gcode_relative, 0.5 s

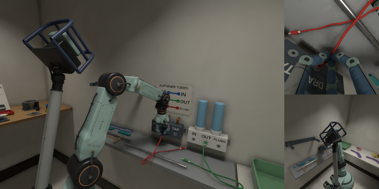R 463 -135 112, 13 0 -99, -21 98 -3, 0, tips 0 -12 147, 5 5 147, -4 3 148. Base. Camera -346 -463 542, 84 51 -19, 52 -85 4

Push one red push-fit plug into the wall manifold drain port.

G91 G1 X-7.6 Y0.4 Z0.2 A0.0 B0.0 C0.0 S45.7
M100 (thumb) 0.0 -2.7 2.3
M100 (index) 1.9 1.0 3.9
M100 (middle) -2.0 0.9 3.9
